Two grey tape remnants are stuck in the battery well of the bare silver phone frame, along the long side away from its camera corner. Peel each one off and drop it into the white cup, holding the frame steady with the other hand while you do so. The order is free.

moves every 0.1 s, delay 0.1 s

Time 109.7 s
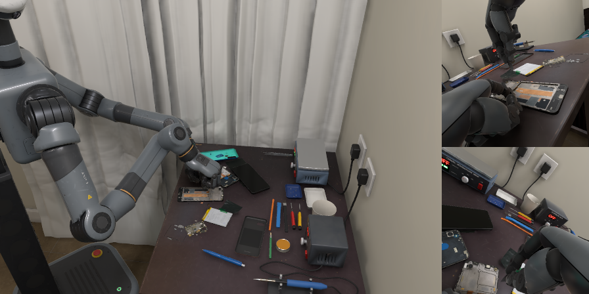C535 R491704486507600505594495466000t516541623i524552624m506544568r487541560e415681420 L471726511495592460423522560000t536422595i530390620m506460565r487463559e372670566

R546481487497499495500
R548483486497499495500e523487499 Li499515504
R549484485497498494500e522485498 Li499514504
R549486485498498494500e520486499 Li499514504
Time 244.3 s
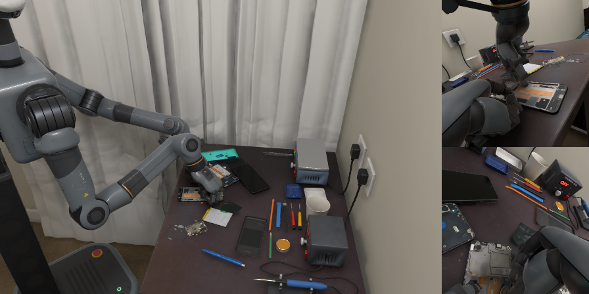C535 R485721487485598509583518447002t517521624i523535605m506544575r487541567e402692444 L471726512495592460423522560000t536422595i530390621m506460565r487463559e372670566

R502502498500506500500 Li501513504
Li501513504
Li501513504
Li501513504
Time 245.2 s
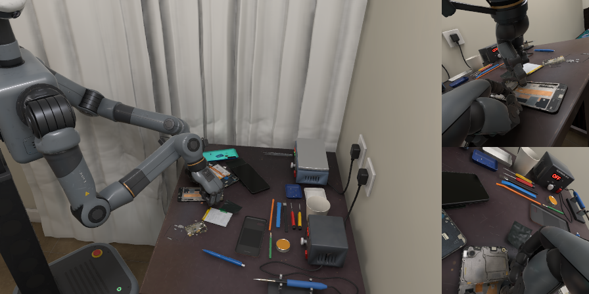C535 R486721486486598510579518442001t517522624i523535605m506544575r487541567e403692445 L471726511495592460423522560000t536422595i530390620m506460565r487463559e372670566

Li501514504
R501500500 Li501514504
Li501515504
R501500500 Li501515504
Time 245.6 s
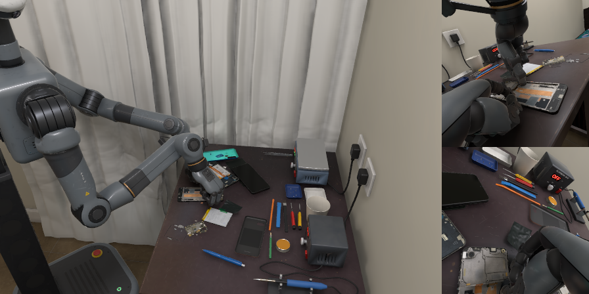C535 R486721486486598510579517442000t517522624i523535605m506544575r487541567e403692445 L471726511495592460423522560000t536422595i530390620m506460565r487463559e372670566

Li501515504
Li501515504
Li501515504
Li501515505
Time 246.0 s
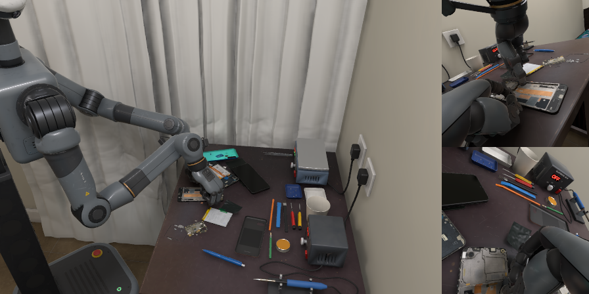C535 R486721486486598510579517442000t517523624i523535605m506544575r487541567e403692445 L471726511495592460423522560000t536422595i530390620m506460565r487463559e372670566

R500500501497501495500 Li501515505
R498498501495501488500 Li501515505
R497497501494500485500 Li501514504
R497497502494499485500 Li501514504
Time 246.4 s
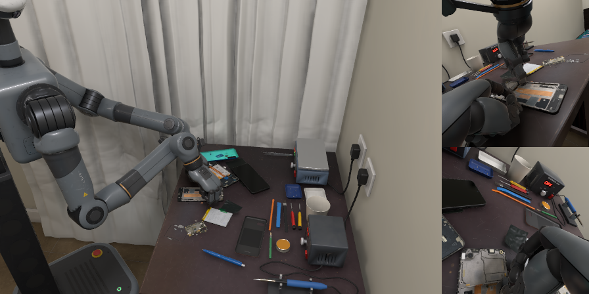C535 R486720486500600504580502440000t517523624i523535605m506544575r487541567e399692442 L471726512495592460423522560000t536422595i530390621m506460565r487463559e372670566

R497498503494499485500e493499487 Li501514504
R497499503494500485500 Li501514504
R497499502494500485500 Li501514504
R496499502494500486500 Li501514504
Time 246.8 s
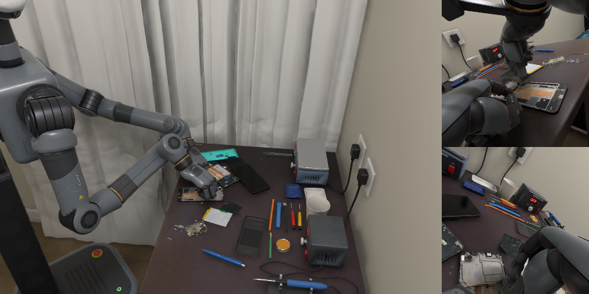C535 R485718487522597495578479442000t517523624i523535605m506544575r487541567e396692437 L471726511495592460423522560000t536422595i530390621m506460565r487463559e372670566

R498500501496500491500 Li501514504
Li501514504
Li501514504
R501501500 Li501514503
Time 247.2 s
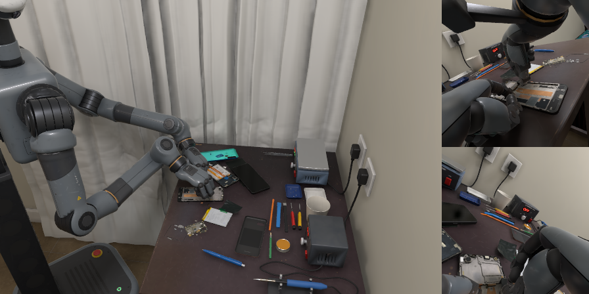C535 R485718487530595491576470443000t517523624i523535605m506544575r487541567e395691436 L471726511495592460423522560000t536422595i530390621m506460565r487463559e372670566

Li501514503
Li501514503
Li501515504
Li501516504
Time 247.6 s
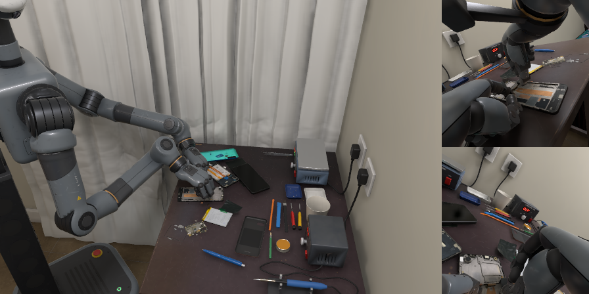C535 R484718487530595491576470443000t517523624i523535605m506544575r487541567e395691435 L471726511495592460423522560000t536422595i530390620m506460565r487463559e372670566

Ri500503504 Li500516504
Li500516505
Ri500503504 Li501515505
Ri500502504 Li500517505
Ri500502503 Li501516505
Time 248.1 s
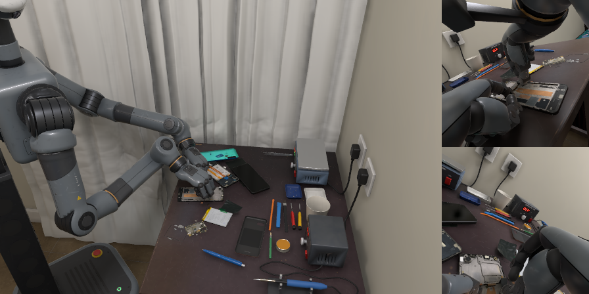C535 R484718487530595491576471443002t517523624i523538609m506544575r487541567e395691436 L471726511495592460423522560000t536422595i530390621m506460565r487463559e372670566

Ri500502503 Li501516504
Ri500502503 Li501515504
Ri500502503 Li501515504
Ri500502503 Li501515504
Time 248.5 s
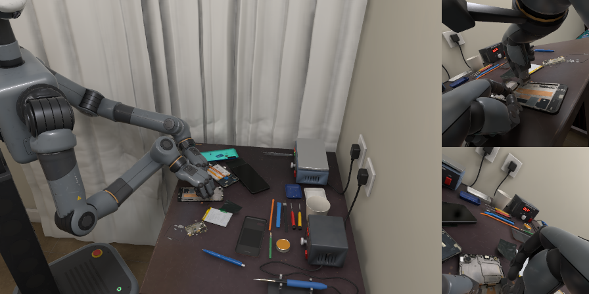C535 R484718487530595491576471443003t517523624i523541614m506544575r487541567e395691436 L471726511495592460423522560000t536422595i530390621m506460565r487463559e372670566

Ri500503503 Li501515504
Li501515504
Li501515504
Li501515504
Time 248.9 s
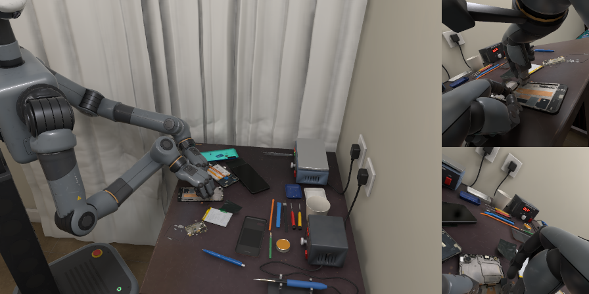C535 R484718487530595491576471443004t517523624i523544617m506544575r487541567e395691436 L471726511495592460423522560000t536422595i530390621m506460565r487463559e372670566

Ri500503503 Li501515504
Li501515504
Ri500503503 Li501515504
Li501515504
Li501515504
Li501515504
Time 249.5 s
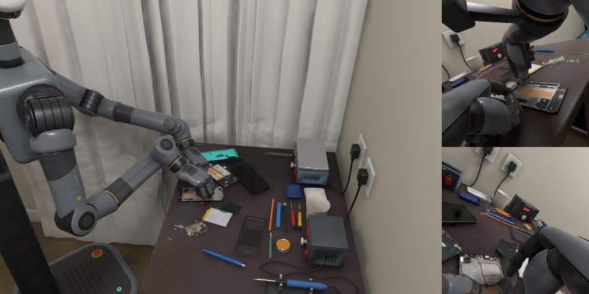C535 R484718487530595491576471443006t517523624i524548621m506544575r487541567e395691436 L471726511495592460423522560000t536422595i530390621m506460565r487463559e372670566

Li501515504
Li501515504
Li501515504
Li501515504
Li501515504
Li501515504
Li501514504
R502501501500499501500 Li501514504
R503502501501496506500 Li501514504
R505502500502493511500 Li501514504
